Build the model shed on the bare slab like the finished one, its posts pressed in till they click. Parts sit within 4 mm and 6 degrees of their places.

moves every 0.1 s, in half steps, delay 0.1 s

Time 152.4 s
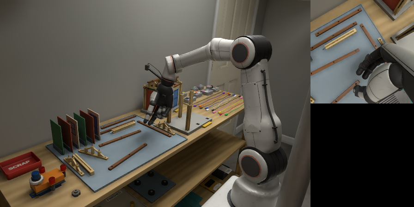C521 R491622513469577445498558582028t521542676i533591678m509591678r486557594l469555584e573526438

R442506517542450499500
R442506519542450499500
R440510520542450499500
R441512522543452501500
R437516522543452501500
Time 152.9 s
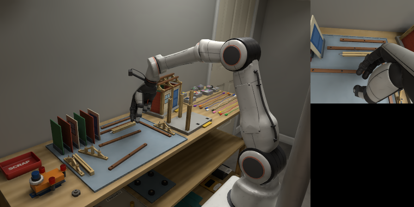C521 R475626520494595470456524587028t521542676i533591678m509591678r486557594l469555584e566528440

R437518524540454500500
R435522527538458500500
R438528528531466503500
R442538532519480503500
R450542530509492503500
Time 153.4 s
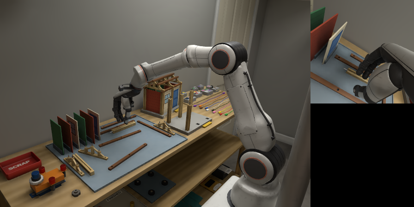C521 R459632529501600498429503570028t521542676i533591678m509591678r486557594l469555584e557534445

R471540521
R491528509
R503514504
R504508501
hold
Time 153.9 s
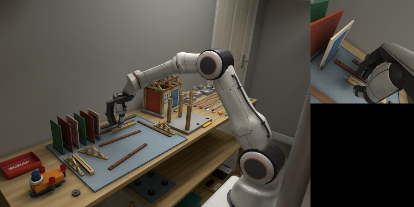C521 R453639533501600500428501569028t521542676i533591678m509591678r486557594l469555584e552538448

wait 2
R504498499
hold
R504498499
R506498499
hold
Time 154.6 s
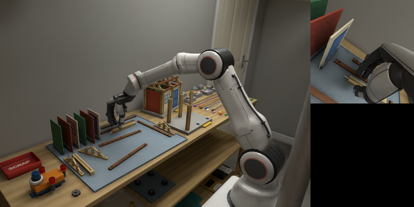C521 R454640533500600500428500569028t521542676i533591678m509591678r486557594l469555584e552538448

hold
R502500500
R500506502t501502500m500499500l501500500
R500512502t501509498i500496499m500496498r500501497l501500498
R500516502t500503500i500499500m500499500r500500499l501500500
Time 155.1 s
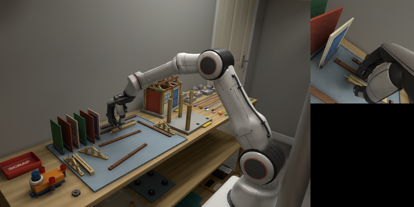C521 R454642533500600500428501569020t522547675i533589677m509589677r486557592l470555583e552538449

R502516500t501508498i499496499m500496499r500500498l500500498
R504512497t500498501i500501501m500501501r500500501l500500501
R505510495t500496501r500500502
R505508495r500500502
R504506497
